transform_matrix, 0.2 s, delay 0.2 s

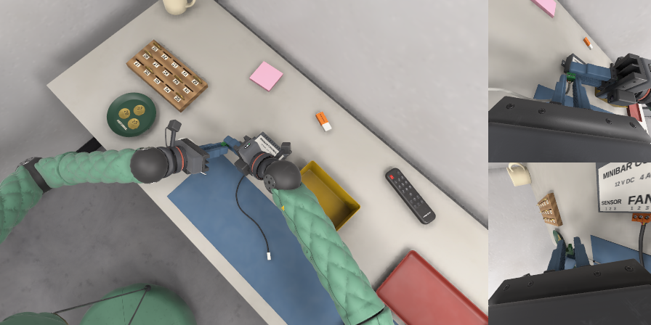R 768 34 80, 12 86 -50, -7 -50 -87, 18. L 740 47 82, 78 -39 -50, -11 -86 50, 14. Camera 507 -217 1012, 24 19 -95, 60 -80 -1
right matrix: 0.990 -0.071 0.122 0.768 -0.141 -0.495 0.857 0.034 0.000 -0.866 -0.500 0.080; gripper: 0.018
left matrix: 0.619 -0.109 0.778 0.740 0.336 -0.859 -0.387 0.047 0.710 0.501 -0.495 0.082; gripper: 0.014

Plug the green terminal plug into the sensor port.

right matrix: 0.990 -0.070 0.123 0.763 -0.142 -0.495 0.857 0.000 0.001 -0.866 -0.500 0.101
left matrix: 0.614 -0.113 0.781 0.741 0.323 -0.867 -0.380 0.045 0.720 0.485 -0.496 0.080; gripper: 0.000
